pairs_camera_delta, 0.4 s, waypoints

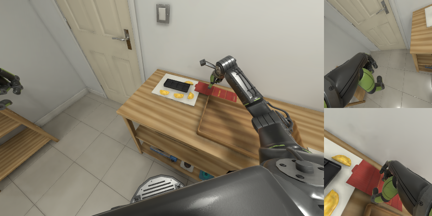R 313 -150 705, -5 62 79, 47 -68 56, 31, tips 16 15 108, 16 79 108, 6 43 74, -10 40 66, -21 39 59. L -412 -23 304, -1 64 77, 24 75 -62, 15, tips 17 -26 107, 18 -68 108, 6 -43 74, -10 -40 66, -22 -39 60. Base. Head -14 50. Camera 509, 0 -64 -77

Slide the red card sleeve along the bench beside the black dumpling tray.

R: position x=+0 y=+0 z=+0 rotation rx=-0.1 ry=+0.0 rz=+0.0 grip=+19 thumb thumb_x=+1 thumb_y=-16 thumb_z=+10 index index_x=+0 index_y=+21 index_z=+5 middle middle_x=-1 middle_y=+10 middle_z=+21 ring ring_x=-1 ring_y=+0 ring_z=+11 little little_x=+0 little_y=-1 little_z=+4 | L: position x=+0 y=+0 z=+0 grip=-1 thumb thumb_x=+0 thumb_y=+0 thumb_z=+0 index index_x=+0 index_y=+0 index_z=+0 middle middle_x=+0 middle_y=+0 middle_z=+0 ring ring_x=+0 ring_y=+0 ring_z=+0 little little_x=+0 little_y=+0 little_z=+0 | base forward=+0 left=+0 turn_left=+0.0 | head pan=+0.1 tilt=+0.0
